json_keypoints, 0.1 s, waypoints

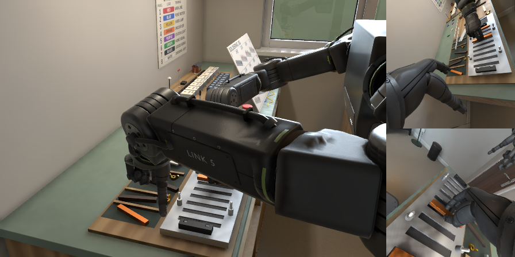R 408 32 49, 0 0 -100, 0 100 0, 8, tips 13 30 104, 20 50 105, 6 50 105, -9 35 47, -18 35 43. L 453 303 173, 0 0 -100, -58 82 0, 81, tips 13 11 103, 20 -89 104, 5 -90 105, -9 -33 56, -18 -33 50. Base. Camera 248 750 514, 27 -87 -41, -96 -30 0
{"right": {"points": [408.4, 31.7, 168.9, 407.9, 17.7, 49.0, 407.9, 45.5, 48.9], "thumb": [12.7, 29.9, 103.7], "index": [19.5, 50.4, 105.3], "middle": [5.5, 50.2, 104.9], "ring": [-8.8, 35.2, 46.8], "little": [-18.2, 34.9, 42.5]}, "left": {"points": [452.5, 302.8, 293.0, 423.6, 344.1, 173.0, 481.5, 261.9, 172.9], "thumb": [12.7, 10.6, 103.2], "index": [19.9, -88.9, 104.3], "middle": [5.3, -89.5, 105.2], "ring": [-8.7, -33.2, 55.6], "little": [-17.6, -32.7, 50.2]}, "base": [0.0, 0.0, 0.000]}

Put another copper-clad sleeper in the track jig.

{"right": {"points": [408.5, 32.0, 165.9, 408.4, 22.2, 45.9, 408.5, 42.1, 45.9], "thumb": [12.7, 38.9, 101.7], "index": [19.5, 44.4, 103.3], "middle": [4.9, 46.1, 102.5], "ring": [-8.0, 34.5, 47.4], "little": [-17.9, 34.9, 42.4]}, "left": {"points": [452.3, 303.5, 292.7, 423.8, 344.1, 172.4, 481.7, 261.9, 172.9], "thumb": [12.6, 10.3, 103.3], "index": [19.9, -89.0, 104.3], "middle": [5.3, -89.5, 105.3], "ring": [-8.7, -33.6, 56.3], "little": [-17.7, -32.5, 50.7]}, "base": [0.0, 0.1, 0.000]}
